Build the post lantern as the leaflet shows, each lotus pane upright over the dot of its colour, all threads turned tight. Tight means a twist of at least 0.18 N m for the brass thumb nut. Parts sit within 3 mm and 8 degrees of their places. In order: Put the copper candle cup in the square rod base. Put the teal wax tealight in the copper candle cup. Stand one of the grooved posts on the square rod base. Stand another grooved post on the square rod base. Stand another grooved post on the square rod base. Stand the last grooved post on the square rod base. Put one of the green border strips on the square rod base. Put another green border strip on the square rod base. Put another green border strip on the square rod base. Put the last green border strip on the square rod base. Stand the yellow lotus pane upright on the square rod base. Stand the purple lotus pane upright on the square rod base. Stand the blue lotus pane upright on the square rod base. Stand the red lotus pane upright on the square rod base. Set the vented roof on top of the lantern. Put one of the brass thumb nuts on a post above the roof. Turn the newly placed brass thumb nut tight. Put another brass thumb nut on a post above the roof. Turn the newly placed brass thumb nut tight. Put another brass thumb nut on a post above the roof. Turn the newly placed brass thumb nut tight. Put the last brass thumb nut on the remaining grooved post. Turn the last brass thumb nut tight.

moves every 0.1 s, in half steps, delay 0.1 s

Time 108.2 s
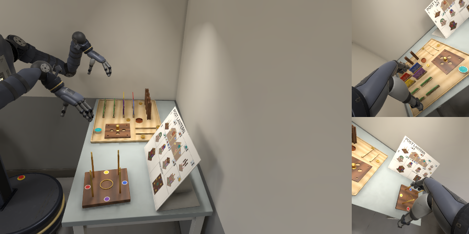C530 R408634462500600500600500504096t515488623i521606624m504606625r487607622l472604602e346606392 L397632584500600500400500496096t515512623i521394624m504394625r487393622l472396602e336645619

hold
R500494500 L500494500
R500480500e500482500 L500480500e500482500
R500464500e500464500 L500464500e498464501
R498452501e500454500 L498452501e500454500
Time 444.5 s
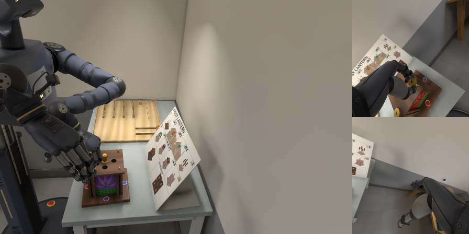C530 R447601353500600500596500473096t515488623i521606624m504606625r487607622l472604602e361587320 L435655414500600500401500516018t515468624i523435625m507436625r490457556l478459551e442610492

hold
hold
hold
L497512503
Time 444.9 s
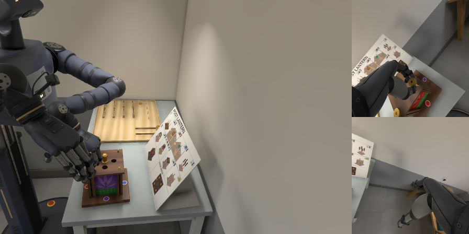C530 R447601353500600500596500473096t515488623i521606624m504606625r487607622l472604602e361587320 L435656414500600500401500516018t515469624i524435625m507436625r490457556l478459551e442611492

L495524505
L497526505
L499518502e493524504
L500516500e490530503
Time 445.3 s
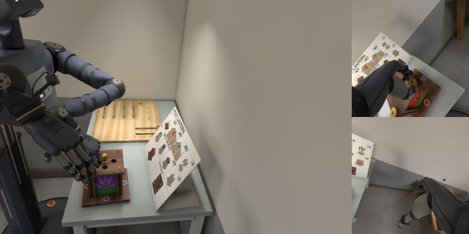C530 R447601353500600500596500473096t515488623i521606624m504606625r487607622l472604602e361587320 L434659414500600500401500517018t515469624i524435625m507436625r490457556l478459551e442613493

L500514500e493526504
hold
L498502501
hold
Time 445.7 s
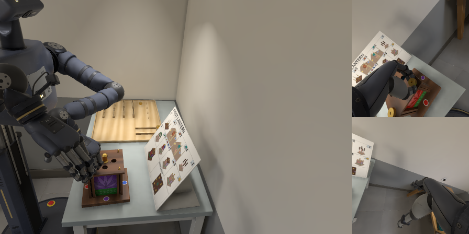C530 R447601353500600500596500473096t515488623i521606624m504606625r487607622l472604602e361587320 L434662414500600500401500516018t515469624i524435625m507436625r490457556l478459551e440618493

hold
L500500500500544500500t502487496i498508498m499505498e507510542
L501502502500588500500t502485496i498509498m499506498e509524582
L501500502498606501500t503485495
L501502502498606501500t502485495i499510497
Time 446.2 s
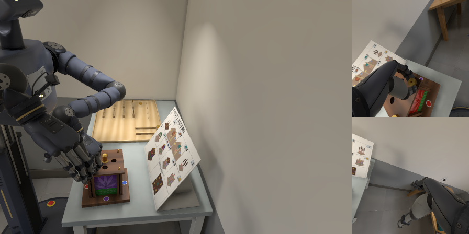C530 R447601353500600500596500473096t515488623i521606624m504606625r487607622l472604602e361587320 L434662414500600501411500546018t516468624i523435625m506436625r490457556l478459551e441620502

L500502500498602501500m500506498
L500502500500598500500
L500502500500592500500
L500500500499584502500
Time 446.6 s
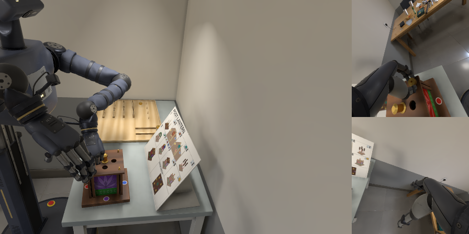C530 R447601353500600500596500473096t515488623i521606624m504606625r487607622l472604602e361587320 L435662415501600501468499595017t516468624i523435625m506437625r490457556l478459551e445613516

L500500500499578502500
L500500500498578501500
L500500500500580500500
L499500498500584500500t500485495
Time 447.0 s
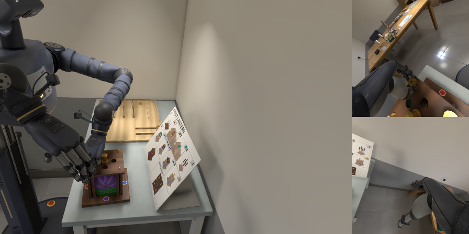C530 R447601353500600500596500473096t515488623i521606624m504606625r487607622l472604602e361587320 L435662415500600500528500596017t516468624i523435625m506437625r490457556l478459551e446608516

L499500498500594500500
L499500498500604500500
L499500498500606500500
L498500499500588500500t500492498i499505499m500503499
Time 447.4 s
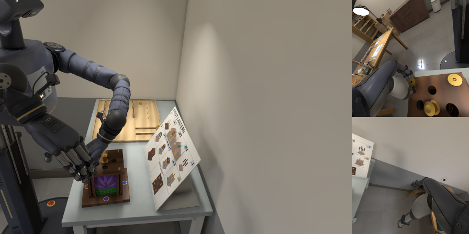C530 R447601353500600500596500473096t515488623i521606624m504606625r487607622l472604602e361587320 L435662414500600500583500556017t516468624i523435625m506437625r490457556l478459551e444611502

L498500499500554500500t500499500i500501500m500501500
L498500501500504500500t500501500i500498500m500498500e500494494
L499500502501446498500t500502500i500497500m500496500e514502554
L499500504501408498500t500502499i500496500m500495500
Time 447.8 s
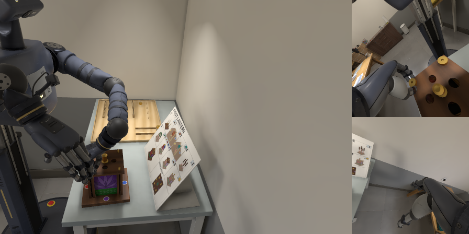C530 R447601353500600500596500473096t515488623i521606624m504606625r487607622l472604602e361587320 L435662414499600500598501521020t516471624i523435625m506437625r490457556l478459551e442610491

L497500505499394498500i500498500e518504601
L497498503498396501500
L498496501498406501500t500502500m500499500r500501502l500501502
L499498498498416501500t499502501i500499500m500499500r500502506l501502505
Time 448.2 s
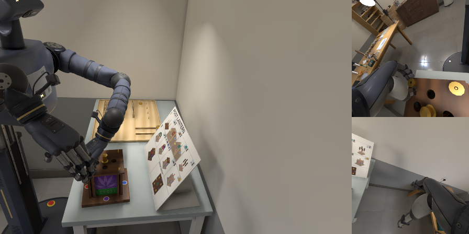C530 R447601354500600500596500473096t515488623i521606624m504606625r487607622l472604602e361587320 L435662414500600501567499574026t516473623i523432625m506432625r490457556l478459551e445611510

L498500499498418501500t499502501r500501505e494520534
L498500501500416500500r500501503l500501502e481564522
L501500502499412498500t500501500m500499500r500502503l500500502
L502498499499406498500r500502503
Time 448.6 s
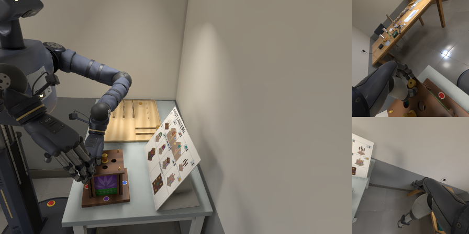C530 R447601353500600500596500473096t515488623i521606624m504606625r487607622l472604602e361587320 L434662414499600501501499600029t515475624i523431625m506431625r490459561l479461556e444615517

L499500498500400500500r500501503
L499500498500396500500l500500502
L499498498501394498500t500496500i500504500m501504500r500499502l501500503
L500498500501394498500
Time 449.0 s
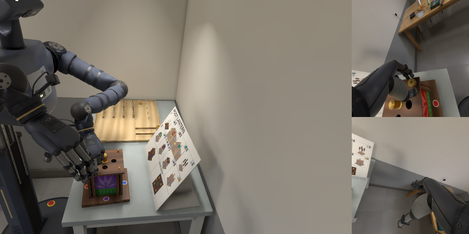C530 R447601353500600500596500473096t515488623i521606624m504606625r487607622l472604602e361587320 L434662414499600500442500581030t515476624i523431625m506431625r490461564l478461557e441624511

L500500500502404499500t500496500i500505500m500504500e472520414
L500500500502438499500t500496500i500504500m500504500
L500500500504486499500t500498500i500501500m500501500
L501502502502544499500t500492498i500503499m500504499r500500498l500500498
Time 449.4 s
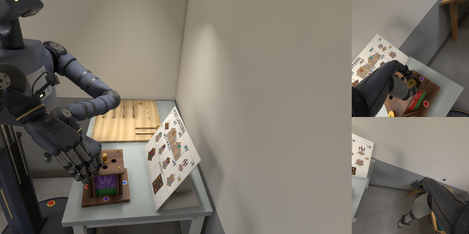C530 R447601353500600500596500473096t515488623i521606624m504606625r487607622l472604602e361587320 L434662414500600499402500520021t515471624i523436625m506435625r490460566l479461560e435629495

L501502504502586499500t501486496i499506498m499506497r500500497e534468576
L501500504500604500500t501484495i499506498m499507497l500500497
L501500504500606500500t500484495i499507498m500508497r500500497
L501498504500604500500r500500497l501500498
